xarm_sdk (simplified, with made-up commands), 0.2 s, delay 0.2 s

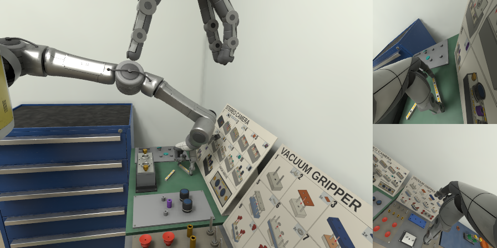R 569 -336 498, 0 0 -100, 100 0 0, 104, tips 9 -10 133, 25 112 135, 7 113 135, -11 113 131. L 695 199 9, -1 1 -100, 45 -89 -2, 51, tips 11 -3 134, 16 -93 136, 7 -47 73, -11 -44 65. Base. Camera 516 -672 509, 19 93 -32, 98 -19 4
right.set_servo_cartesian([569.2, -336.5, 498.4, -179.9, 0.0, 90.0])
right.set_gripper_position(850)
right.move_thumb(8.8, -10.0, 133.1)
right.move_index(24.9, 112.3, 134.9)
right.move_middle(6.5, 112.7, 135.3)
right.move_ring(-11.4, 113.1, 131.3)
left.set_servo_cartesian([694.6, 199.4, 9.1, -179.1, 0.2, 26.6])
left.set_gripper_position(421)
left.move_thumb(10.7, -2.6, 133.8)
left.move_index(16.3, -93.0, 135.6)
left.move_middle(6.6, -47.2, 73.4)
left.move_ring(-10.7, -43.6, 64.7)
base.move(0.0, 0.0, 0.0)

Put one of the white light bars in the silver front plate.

right.set_servo_cartesian([569.5, -336.4, 498.3, -179.8, 0.0, 90.0])
left.set_servo_cartesian([689.3, 198.9, 19.9, -178.7, 0.6, 25.6])
left.set_gripper_position(298)
left.move_thumb(11.6, -23.8, 133.5)
left.move_index(17.2, -75.0, 134.9)
left.move_middle(6.7, -47.2, 68.3)
left.move_ring(-10.8, -45.4, 60.7)
